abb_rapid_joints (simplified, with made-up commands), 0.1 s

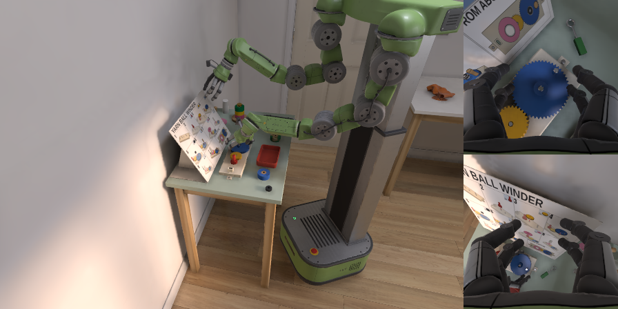R joints 20 -20 85 59 44 -110 113, 585 -341 300, 57 -5 -82, -8 -100 0, 60, tips 18 -38 147, 18 38 147, -18 38 147, -18 -38 147. L joints -38 7 37 45 47 -73 61, 472 -238 46, 10 -59 -80, -99 -17 0, 99, tips 18 58 147, 18 -57 147, -18 -53 147, -18 53 147. Torso joints 755. Base. Camera 811 953 902, -20 -78 -60, -96 27 -3
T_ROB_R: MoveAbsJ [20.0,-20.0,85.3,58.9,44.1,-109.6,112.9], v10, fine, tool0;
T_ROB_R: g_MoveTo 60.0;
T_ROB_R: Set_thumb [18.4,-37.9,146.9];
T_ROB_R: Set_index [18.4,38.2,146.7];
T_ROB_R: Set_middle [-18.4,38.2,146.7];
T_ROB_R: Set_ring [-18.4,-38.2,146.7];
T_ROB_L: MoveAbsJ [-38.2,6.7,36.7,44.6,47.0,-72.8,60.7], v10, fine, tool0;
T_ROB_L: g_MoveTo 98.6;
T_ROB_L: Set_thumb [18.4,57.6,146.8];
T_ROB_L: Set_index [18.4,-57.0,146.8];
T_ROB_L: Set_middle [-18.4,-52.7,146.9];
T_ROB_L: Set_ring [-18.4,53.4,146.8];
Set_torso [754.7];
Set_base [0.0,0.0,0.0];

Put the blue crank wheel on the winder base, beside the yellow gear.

T_ROB_R: MoveAbsJ [20.0,-19.9,85.3,58.9,44.0,-109.5,112.8], v10, fine, tool0;
T_ROB_R: g_MoveTo 38.7;
T_ROB_R: Set_thumb [18.4,-26.8,145.9];
T_ROB_R: Set_index [18.4,24.6,145.2];
T_ROB_R: Set_middle [-18.4,24.6,145.2];
T_ROB_R: Set_ring [-18.4,-24.7,145.2];
T_ROB_L: MoveAbsJ [-38.2,6.9,36.6,44.4,47.1,-72.9,60.7], v20, fine, tool0;
T_ROB_L: g_MoveTo 126.1;
T_ROB_L: Set_thumb [18.4,72.2,146.8];
T_ROB_L: Set_index [18.4,-72.7,146.8];
T_ROB_L: Set_middle [-18.4,-42.7,154.0];
T_ROB_L: Set_ring [-18.4,43.4,153.9];
